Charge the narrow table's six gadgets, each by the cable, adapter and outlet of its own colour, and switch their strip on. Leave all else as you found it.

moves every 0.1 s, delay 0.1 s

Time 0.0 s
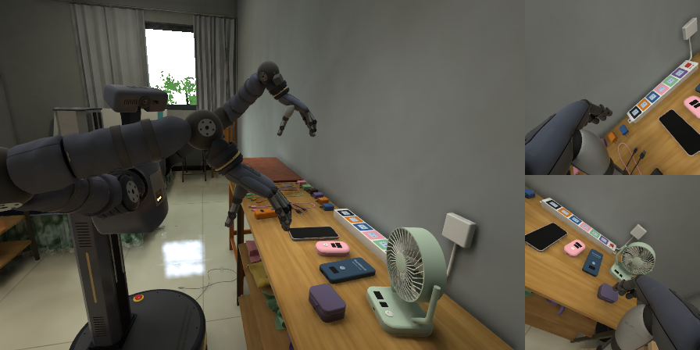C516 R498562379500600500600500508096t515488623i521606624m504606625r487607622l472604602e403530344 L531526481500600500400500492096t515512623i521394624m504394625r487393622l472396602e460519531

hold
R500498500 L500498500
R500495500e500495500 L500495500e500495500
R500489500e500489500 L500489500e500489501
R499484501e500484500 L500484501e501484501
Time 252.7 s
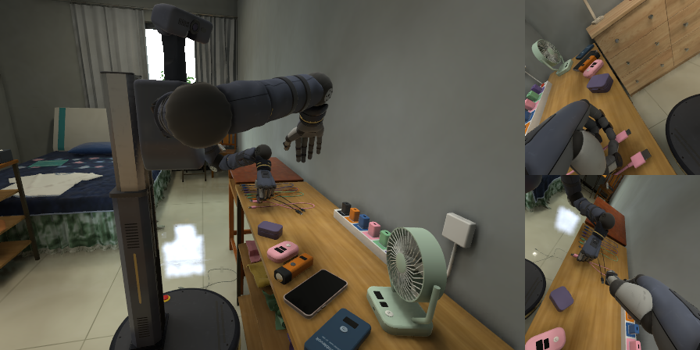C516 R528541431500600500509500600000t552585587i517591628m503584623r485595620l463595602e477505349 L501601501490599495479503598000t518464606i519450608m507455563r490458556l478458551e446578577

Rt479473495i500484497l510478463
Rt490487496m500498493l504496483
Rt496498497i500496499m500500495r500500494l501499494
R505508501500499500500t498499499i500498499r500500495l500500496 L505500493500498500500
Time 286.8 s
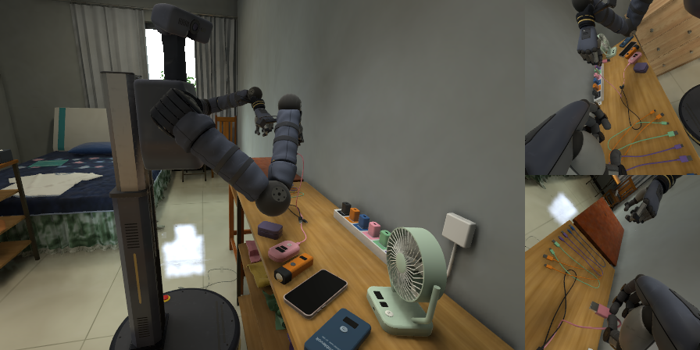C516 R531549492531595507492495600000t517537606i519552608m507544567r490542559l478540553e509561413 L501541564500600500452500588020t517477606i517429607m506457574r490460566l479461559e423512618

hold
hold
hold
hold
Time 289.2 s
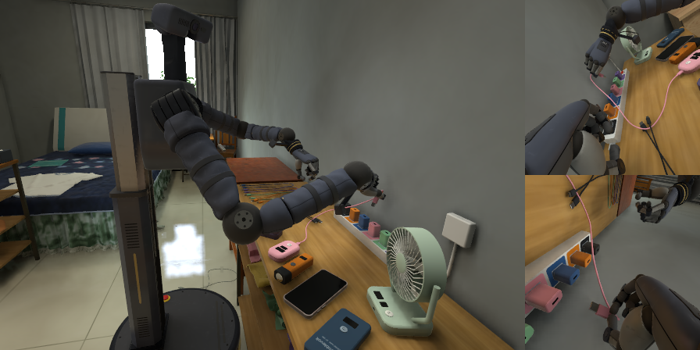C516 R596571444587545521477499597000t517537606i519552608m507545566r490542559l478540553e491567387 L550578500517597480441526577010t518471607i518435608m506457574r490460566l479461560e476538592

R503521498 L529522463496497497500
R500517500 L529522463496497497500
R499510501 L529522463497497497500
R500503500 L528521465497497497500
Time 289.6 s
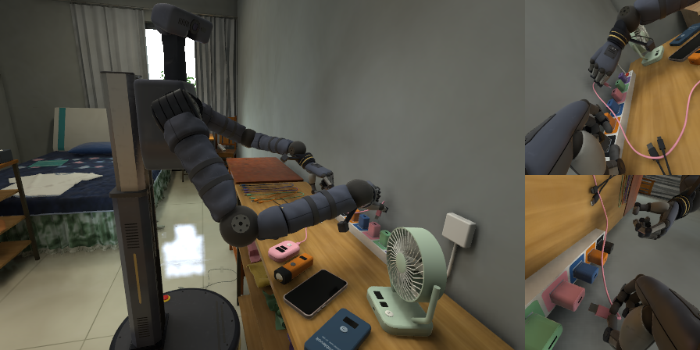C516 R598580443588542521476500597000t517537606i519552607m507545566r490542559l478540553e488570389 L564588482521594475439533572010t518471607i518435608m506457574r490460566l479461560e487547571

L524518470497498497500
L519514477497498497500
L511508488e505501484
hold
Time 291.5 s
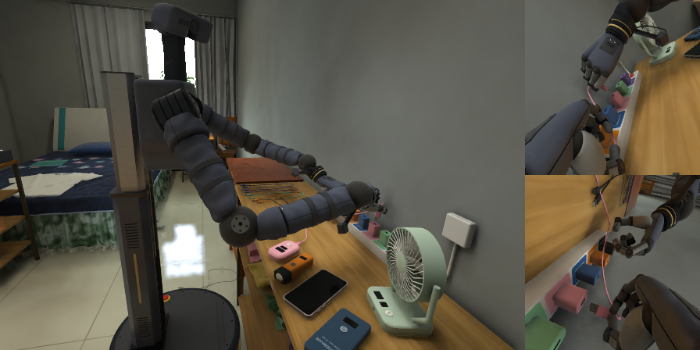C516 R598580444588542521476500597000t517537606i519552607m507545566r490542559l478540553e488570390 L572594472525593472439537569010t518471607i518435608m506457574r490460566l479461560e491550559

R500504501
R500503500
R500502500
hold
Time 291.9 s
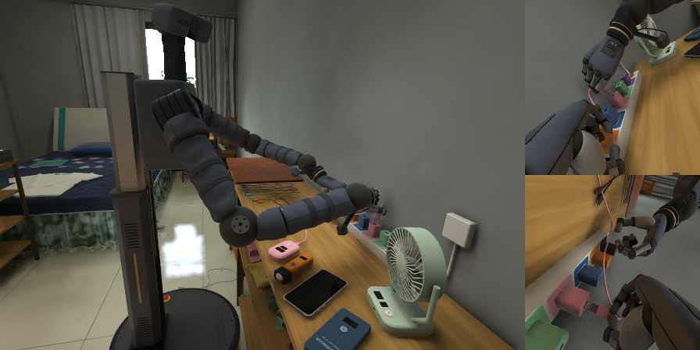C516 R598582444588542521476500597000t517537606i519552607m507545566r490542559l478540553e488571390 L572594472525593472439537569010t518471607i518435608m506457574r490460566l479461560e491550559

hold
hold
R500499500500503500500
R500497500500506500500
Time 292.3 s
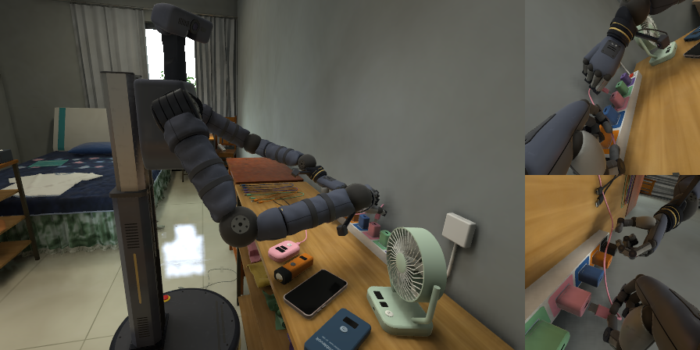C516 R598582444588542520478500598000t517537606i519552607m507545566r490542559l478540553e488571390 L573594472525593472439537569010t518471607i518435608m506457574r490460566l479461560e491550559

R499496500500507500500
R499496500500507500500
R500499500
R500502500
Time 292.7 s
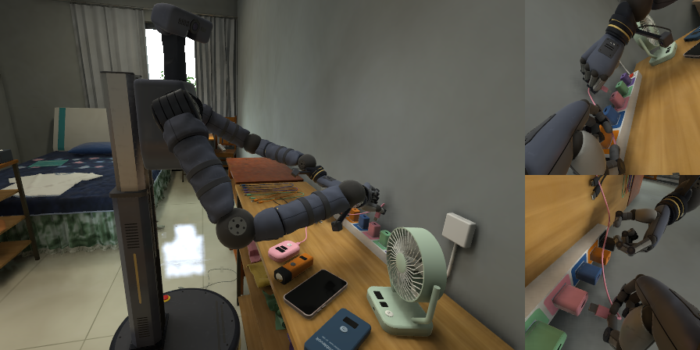C516 R598580444590542512487500599000t517537606i519552607m507545566r490542559l478540553e487572390 L572594472525593472439537569010t518471607i518435608m506457574r490460566l479461560e491550559

R500504500
R500503500
hold
hold
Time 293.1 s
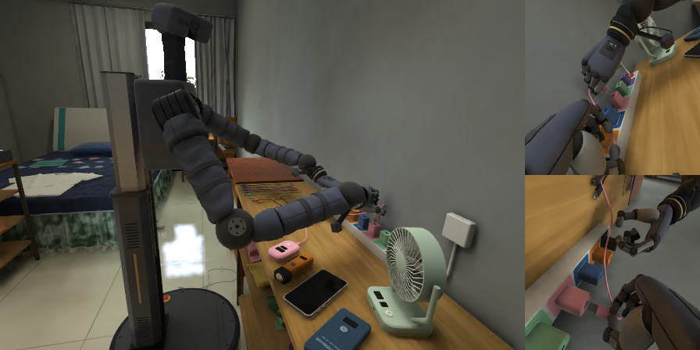C516 R598582444590542512487500599000t517537606i519552607m507545566r490542559l478540553e486572390 L572594471525593472439537569010t518471607i518435608m506457574r490460566l479461560e491550559

hold
R500502499
R500503499
R499503499
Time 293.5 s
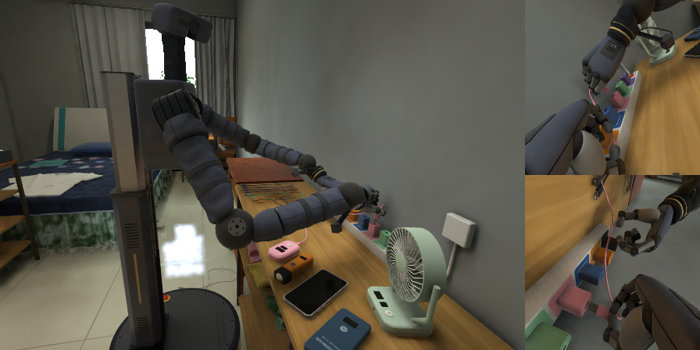C516 R598582443590542512487500599000t517537606i519552607m507545566r490542559l478540553e486572390 L572594472525593472439537569010t518471607i518435608m506457574r490460566l479461560e491550559

R499503500
hold
R500502500
R500503500
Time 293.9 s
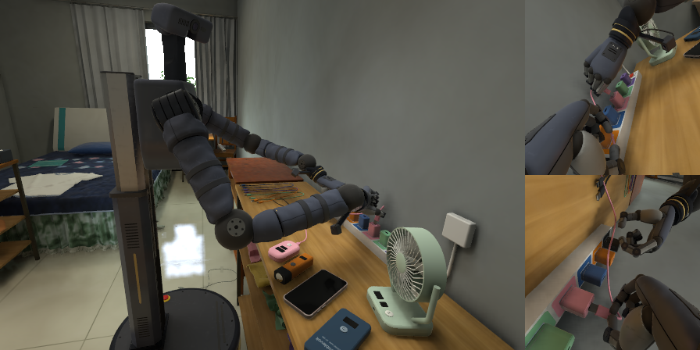C516 R598583443590542512487500599000t517537606i519552607m507545566r490542559l478540553e486573390 L572594472525593472439538569010t518471607i518435608m506457574r490460566l479461560e491549559

R500503500
R499503499
R497503498m500499501
R496503498r500499501l501500501
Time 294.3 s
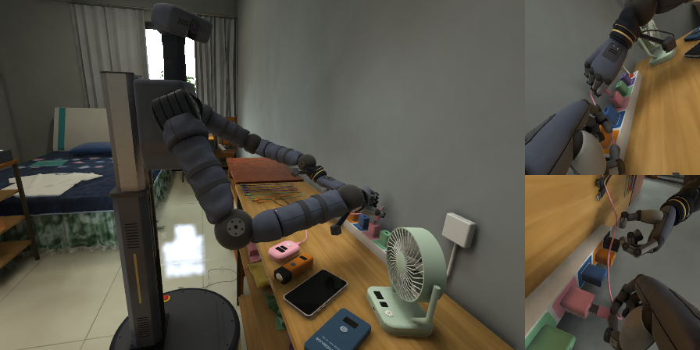C516 R598584443590542512487500599000t516537606i519552607m507545566r490542559l478540553e486573390 L572594472525593472439538569010t518471607i518435608m506457574r490460566l479461560e491549559

R496503498i501496498m500499502
Rt502505498
R499503499t502506498i501495498
Rt502506497i501494497
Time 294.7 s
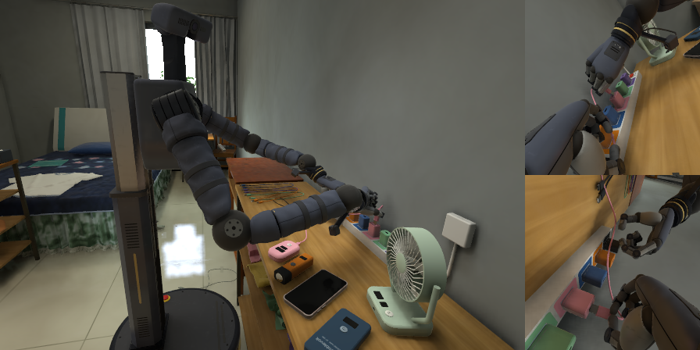C516 R597583443590542512487500599000t516537606i519552608m507543568r490541560l479540554e484573389 L572594472525593472439538569010t518471607i518435608m506457574r490460566l479461560e491550559

Rt502507497m500501499
Rt502508496i501493496r500501499l500500499
R500499500500500500500
R500496500t503509495i502492495m500500498r500501498l500501499
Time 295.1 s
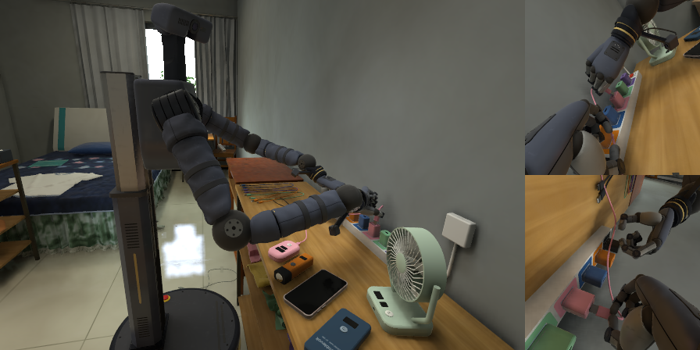C516 R596583443590542512487500599000t516538606i519552608m507544567r490542559l479540554e485573389 L572594472525593472439538569010t518471607i518435608m506457574r490460566l479461560e491550559

R502493501
R502492502t502508496m500500497r499501498l500501498
Rt502505497i501495497r499501498
R500500501m500501498
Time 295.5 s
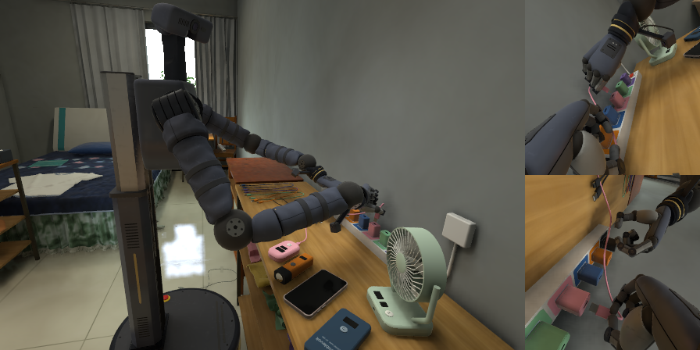C516 R597581443590542512487500599000t516538606i519551608m507544564r490543557l478541552e485572389 L572594471525593472439538569010t518471607i518435608m506457574r490460566l479461560e491550559

R501503500
R500503500r500500499l500500499
hold
hold
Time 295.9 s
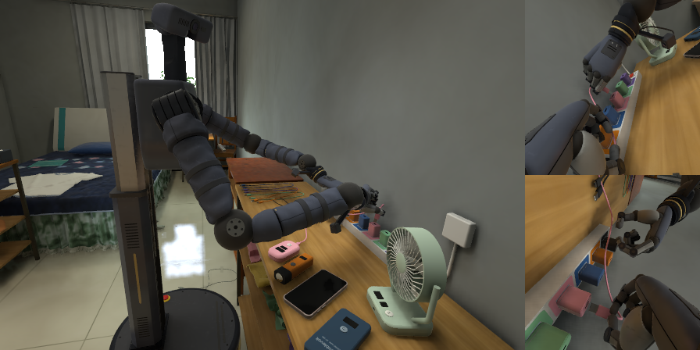C516 R597582443590542512487500599000t517537606i519551608m507545563r490543556l478542551e485572389 L573594471525593472439537569010t518471607i518435608m506457574r490460566l479461560e491549559

R500500500
hold
hold
R500501500
R500503500
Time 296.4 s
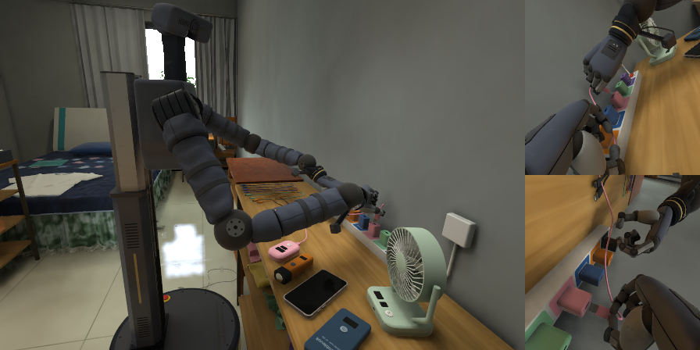C516 R597582443590542512487500599000t517537606i519551608m507545563r490543556l478542551e485572389 L572594472525593472439537569010t518471607i518435608m506457574r490460566l479461560e491550559

R500504500
R500503500
R500502500
R500503500
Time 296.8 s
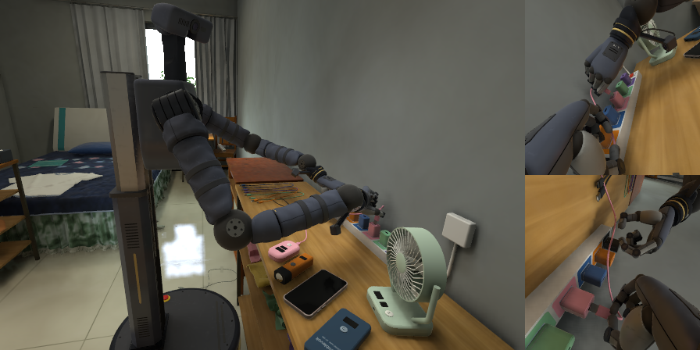C516 R597583443590542512487500599000t517537606i519551608m507545563r490543556l478542551e485573390 L572594472525593472439537569010t518471607i518435608m506457574r490460566l479461560e491550559

hold
R500504500t502507497i501494497
R499504499t502508496i501493496
Rt502509495i502492495
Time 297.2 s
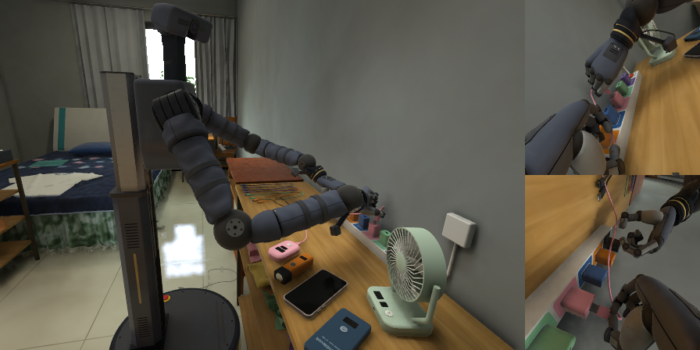C516 R597584443590542512487500599000t516538606i519551608m507545563r490543556l478542551e485573390 L572594472525593472439538569010t518471607i518435608m506457574r490460566l479461560e491549559

R497504499t502510495i502491494
Rt502511494i502490494e497504502
Rt503512494i502490493
hold
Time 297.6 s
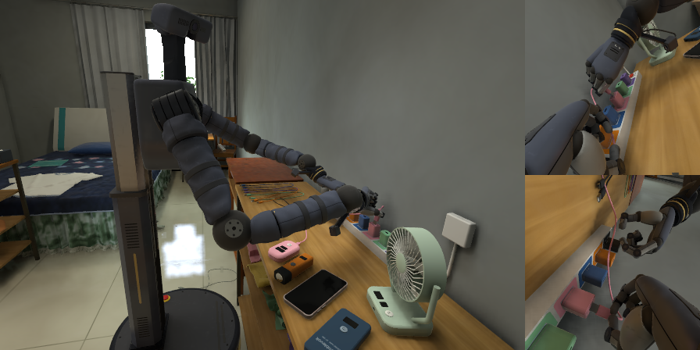C516 R597584443590541512487500599000t516538606i519551608m507545563r490543556l478542551e485573390 L572594471525593472439538569010t518471607i518435608m506457574r490460566l479461560e491550559

Ri502489493
hold
R499504499
R500500500
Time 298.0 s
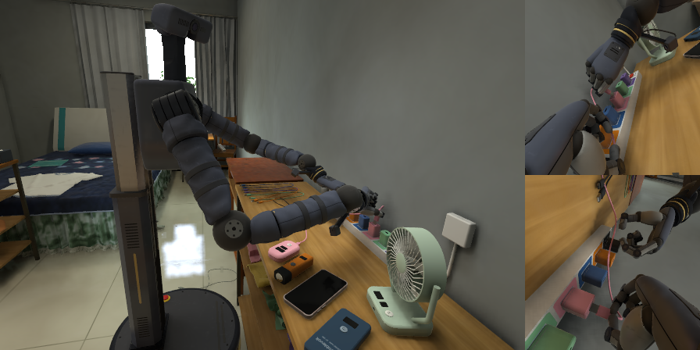C516 R597584443590542512487500599000t516538606i519552608m507545563r490543556l478542551e485574390 L572594472525593472439538569010t518471607i518435608m506457574r490460566l479461560e491550559

R501496501
R501493501
R501491501t502508495i501492495m500500499
R501496500t502506497i501495497
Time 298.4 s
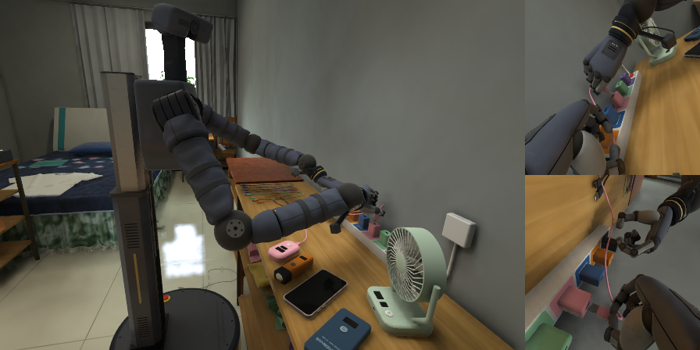C516 R597582443590542512487500599000t516538606i519551608m507545563r490543556l478542551e485573390 L573594471525593472439537569010t518471607i518435608m506457574r490460566l479461560e491550559

R500501500
R500503500
R500503500t502505498m500500501
hold
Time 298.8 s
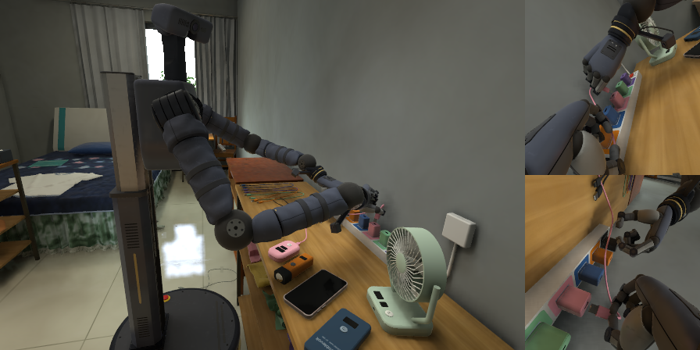C516 R597582443590542512487500599000t516538606i519551608m507545562r490543556l478542551e486573390 L573594471525593472439537569010t518471607i518435608m506457574r490460566l479461560e491550559

hold
hold
R500499500500503500500
R500498500500506500500
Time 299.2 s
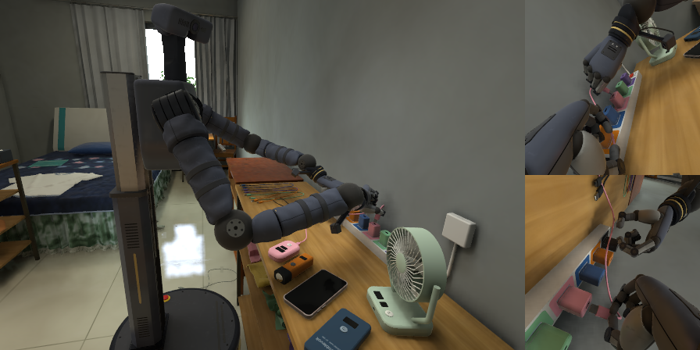C516 R598582443590542511488500599000t516538607i519551608m507545563r490543556l478542551e485573390 L573594472525593472439537569010t518471607i518435608m506457574r490460566l479461560e491550559

R500498501500507500500
R500498501500507500500
R500498500500507500500
R501498500500507500500
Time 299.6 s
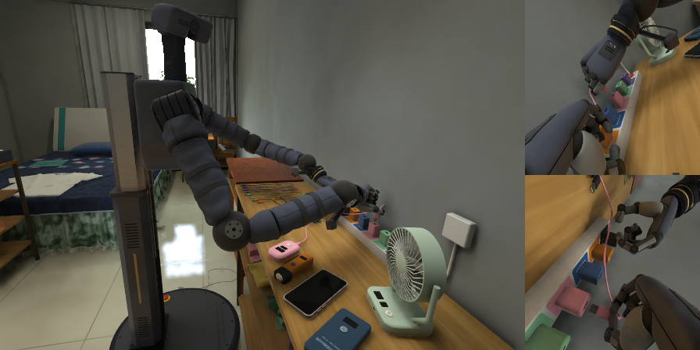C516 R598581443591542501499500600000t516538607i519551608m507545563r490543556l478542551e484575392 L572594472525593472439537569010t518471607i518435608m506457574r490460566l479461560e491550559

R501499500500507500500
R500498500500507500500
R500498500499506500500
R501498500499506500500
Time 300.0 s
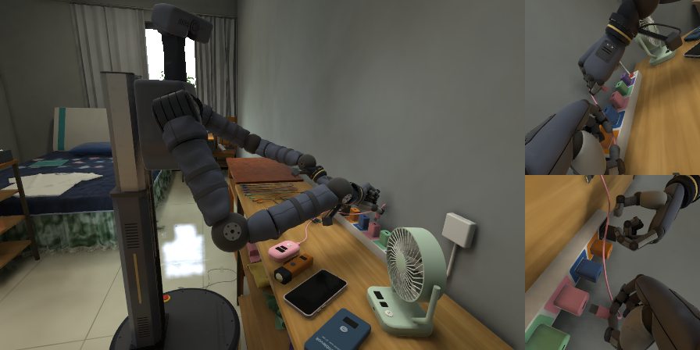C516 R598581443590542492508500600000t516538607i519551608m507545563r490543556l478542551e483577395 L572594472525593472439537569010t518471607i518435608m506457574r490460566l479461560e491550559

R501501500500504500500
R500503500
R499503499
R499503499
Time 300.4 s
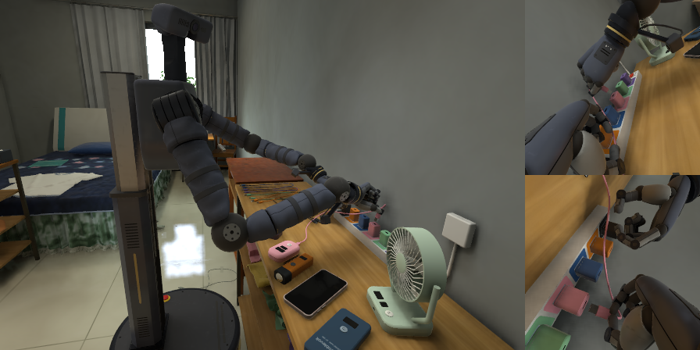C516 R598581442590542489512500599000t516538607i519551608m507545563r490543556l478542551e482578397 L572594472525593472439537569010t518471607i518435608m506457574r490460566l479461560e491550559

R500502500
hold
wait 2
R500501501
R500502501
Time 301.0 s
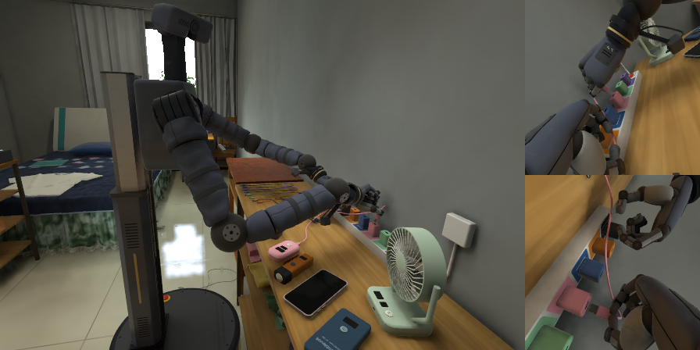C516 R598582442590542489512500599000t516538607i519551608m507545563r490543556l478542551e482578397 L572594472525593472439537569010t518471607i518435608m506457574r490460566l479461560e491550559

R500503501
R500503500
R500503500
R500503500
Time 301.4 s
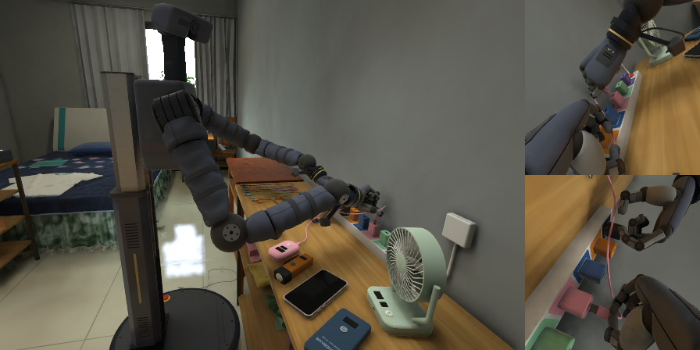C516 R598583443590542489512500599000t516538607i519551608m507545563r490543556l478542551e482578397 L572594472525593472439537569010t518471607i518435608m506457574r490460566l479461560e491550559

hold
R499502500
R498502499
R497501499
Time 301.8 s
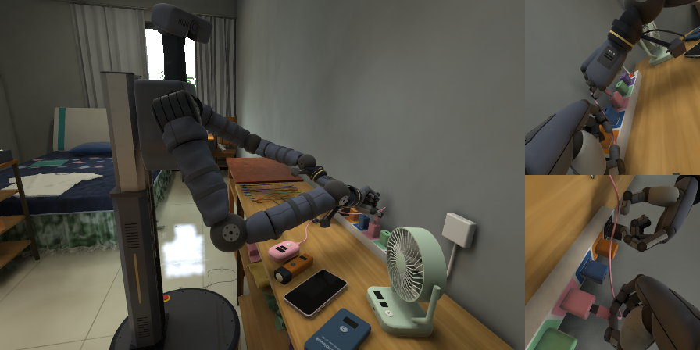C516 R598584443590542489512500599000t516538607i519552608m507545563r490543556l478542551e481578397 L572594472525593472439538569010t518471607i518435608m506457574r490460566l479461560e491550559

R496502499t502507496i501493496
R496502499t502508495i501492495
Rt503509495
R499502499t503510494i501490493
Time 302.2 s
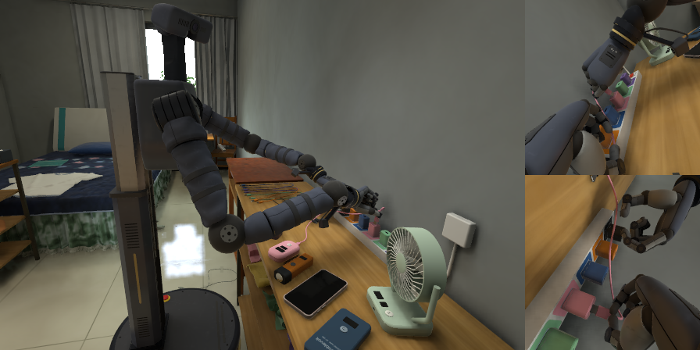C516 R597584443590542489512500599000t517538607i522552609m507545563r490543556l478542551e481579396 L572594472525593472439538569010t518471607i518435608m506457574r490460566l479461560e491550559

Rt501512494
R499504496i497489492 L501500498
Rt503511494
R500502498
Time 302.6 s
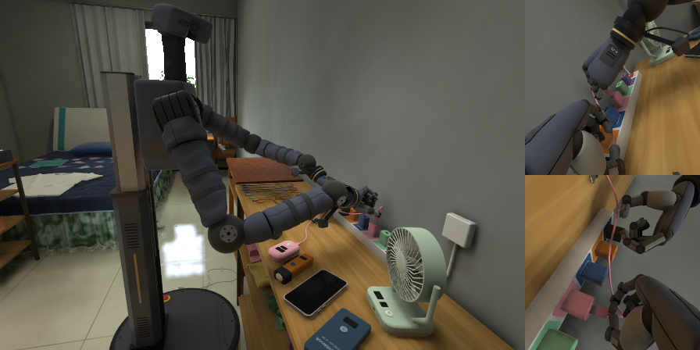C516 R597584442590542489512500599000t515539606i520552608m507545563r490543556l478542551e480579396 L573594471525593472439537569010t518471607i518435608m506457574r490460566l479461560e491550559

hold
R500502500 L500500501
R499502500
R498503499
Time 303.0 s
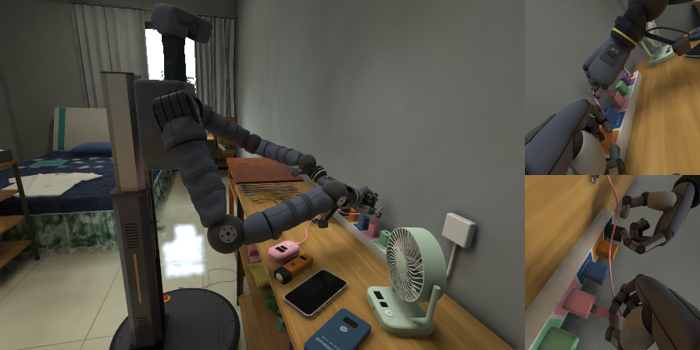C516 R597584442590542489512500599000t515539606i520552608m507545563r490543556l478542551e480579396 L573594472525593472439538569010t518471607i518435608m506457574r490460566l479461560e491550559

R498504498
R498504498
R498504498
hold
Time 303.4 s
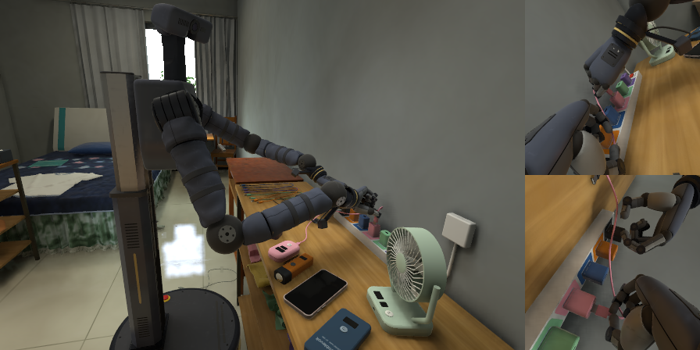C516 R596584442590542489512500599000t515539606i519552608m507545563r490543556l478542551e480579395 L572594472525593472439538569010t518471607i518435608m506457574r490460566l479461560e491550559

hold
R499506499 L500500500
R499508499
R498509499
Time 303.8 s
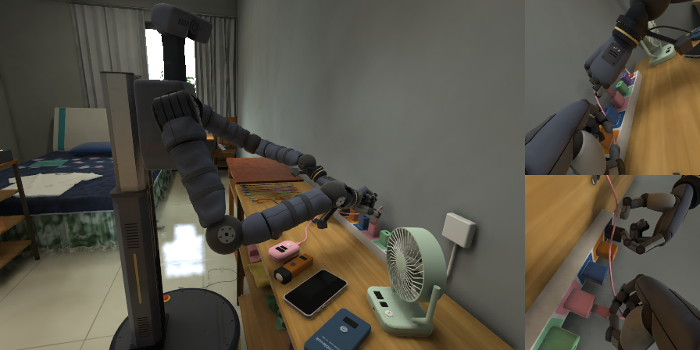C516 R596584442590542489512500599000t515539606i519552609m507545563r490543556l478542551e479579395 L572594472525593472439538569010t518471607i518435608m506457574r490460566l479461560e491550559

R498509499
R499511499
R500512499
R500513499
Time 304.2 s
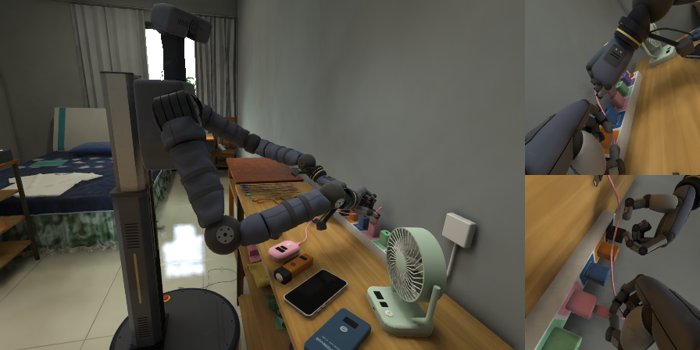C516 R595585442591541489512499599000t515539606i519552609m507545563r490543556l478542551e479579395 L572594472525593472439538569010t518471607i518435608m506457574r490460566l479461560e491550559

R499513499
hold
R500512498
hold
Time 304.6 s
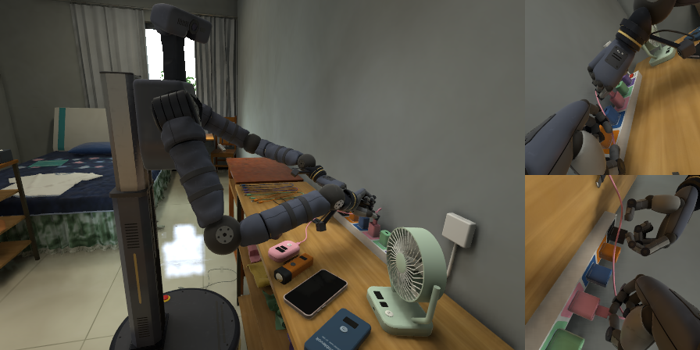C516 R595586442591541489512499599000t515539606i519552609m507545563r490543556l478542551e479579395 L572594472525593472439538569010t518471607i518435608m506457574r490460566l479461560e491550559

R500510499
R500509499
R500506499500500501500t503502499i500497497m500499502r500499502l501500501
R500503500500500500500t501487505i498515503m499500506r500499504l501498506
R500500500t500476506i496527503m500498507r500497507l501498505
